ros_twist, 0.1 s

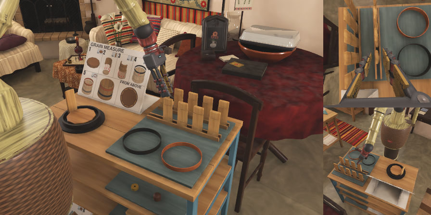R 686 -163 181, 0 -41 -91, -100 -1 0, 32. Base. Camera -274 -741 766, 72 46 -51, 53 -85 -1

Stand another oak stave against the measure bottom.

twist: {linear: {x: 0.006, y: -0.009, z: -0.072}, angular: {x: 0.00, y: 0.00, z: 0.00}}
gripper: {position: 0.032}
cmd_vel: {linear: {x: 0.000, y: 0.000}, angular: {z: 0.00}}
